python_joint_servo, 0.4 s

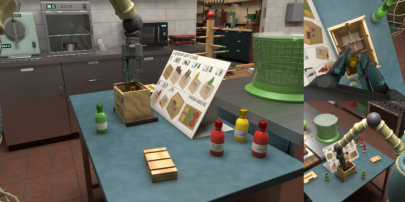R joints 143 -8 0 106 4 -47 160, 683 -177 169, -18 -8 -98, -37 93 0, 28. Torso joints 643. Base. Camera -126 -859 417, 77 55 -32, 57 -82 -2
arm.servo_j([2.493, -0.137, 0.006, 1.856, 0.063, -0.823, 2.794])
arm.gripper.move(0.028)
torso.move(0.643)
base.move(0.000, 0.000, 0.000)

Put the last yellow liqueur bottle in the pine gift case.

arm.servo_j([2.559, -0.009, -0.055, 1.971, -0.145, -0.735, 2.497])
arm.gripper.move(0.031)
